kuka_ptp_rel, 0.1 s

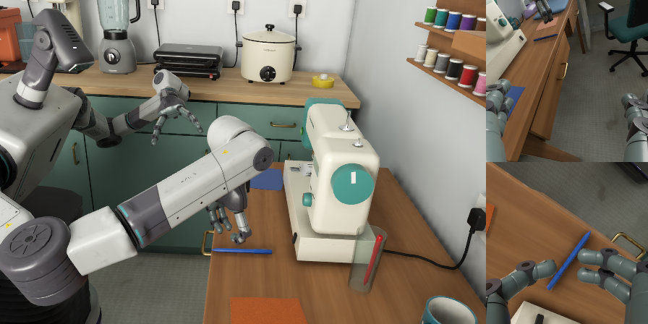R joints 117 44 -71 81 -92 106 90, 703 -227 63, 2 4 -100, -59 80 2, 21, tips 0 -20 129, 12 19 130, -12 18 131. L joints 27 51 21 126 -70 80 -153, 520 220 110, 28 -85 -45, -93 -12 -34, 126, tips 0 75 145, 12 -74 147, -12 -74 147. Torso joints 28. Camera 710 -946 596, 2 90 -44, 100 1 6

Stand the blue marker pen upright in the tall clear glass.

R: PTP_REL {A1 -0.95, A2 0.56, A3 0.28, A4 1.19, A5 1.13, A6 -0.15, A7 3.69}
R: GRIP(22.1)
